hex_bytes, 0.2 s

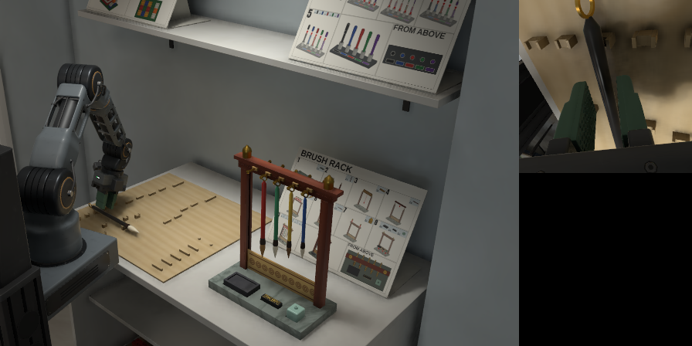R -467 936 1707, -23 94 -26, 62 35 70, 22. Base. Camera 986, 1 43 90, 100 -2 0

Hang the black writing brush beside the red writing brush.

80380288181080B7DBC38800800800
